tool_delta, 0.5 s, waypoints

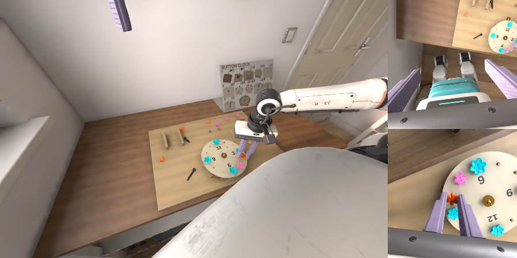R 210 460 315, 0 100 0, -98 0 19, 22. L -139 11 152, 0 100 0, 80 0 60, 128. Base. Camera 542, 0 70 72, 100 0 0

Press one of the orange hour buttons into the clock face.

R500500513500500500492 B500500500
